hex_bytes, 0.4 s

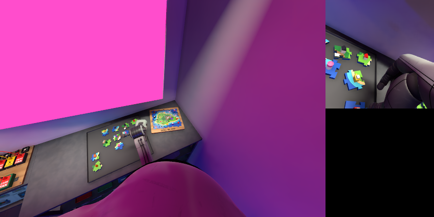R -169 795 437, 1 100 4, -7 -4 100, 19, tips 19 30 149, 20 83 150, 8 53 89, -14 48 79. Base. Head 9 50. Camera 868, 0 76 65, 100 0 0

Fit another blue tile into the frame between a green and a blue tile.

D3756E83880680482AD5A800800800800800800800800800800800800800800800800800
